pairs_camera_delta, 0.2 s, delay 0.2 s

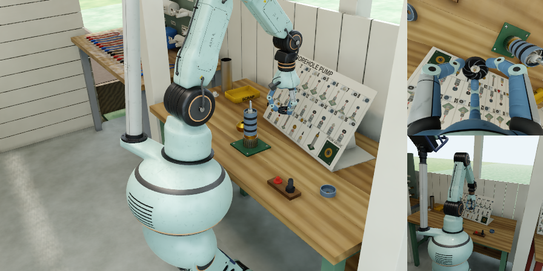R 295 -100 1517, 6 87 48, -33 -44 83, 46, tips 0 -30 146, 27 16 146, -28 15 146. Base. Camera 880, -6 -87 -49

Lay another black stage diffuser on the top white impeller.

position x=-77 y=-37 z=+52 rotation rx=+0.3 ry=-0.2 rz=+0.4 grip=-15 thumb thumb_x=+0 thumb_y=+9 thumb_z=-3 index index_x=-12 index_y=-7 index_z=-4 middle middle_x=+11 middle_y=-7 middle_z=-4
